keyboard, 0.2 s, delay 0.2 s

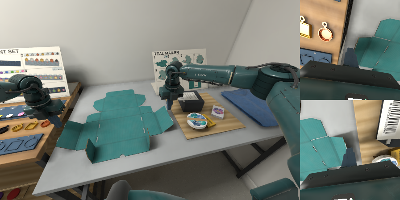R 102 391 450, -1 100 0, 97 0 22, 0. L -416 391 330, 1 100 1, 97 -1 23, 0. Base. Camera 461, 0 61 80, 100 0 0

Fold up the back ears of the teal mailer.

R> a26 f14 w19 L> d15 f13 w29
